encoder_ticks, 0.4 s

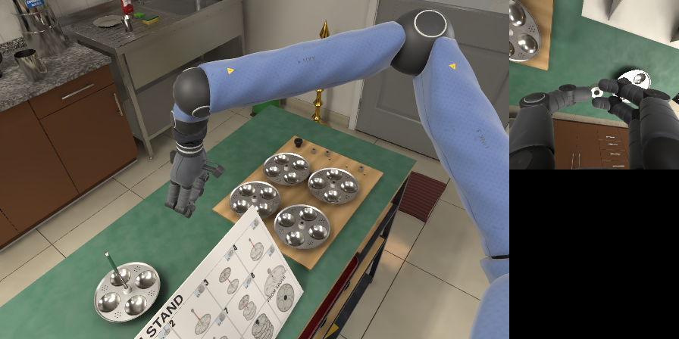R joints 124 18 -110 95 -68 30 48, 784 45 217, 5 15 -99, -52 85 10, 4, tips 0 -15 158, 15 16 161, -15 7 159. Torso joints 570. Base. Camera 175 240 894, 62 -40 -68, -58 -81 -4
3459,2257,800,3131,1270,2388,2598,4,0,-15,158,15,16,161,-15,7,159,570,0,0,2048

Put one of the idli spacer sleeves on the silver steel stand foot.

3461,2150,813,3033,1278,2449,2521,0,0,-10,156,15,4,153,-15,9,160,570,0,0,2048
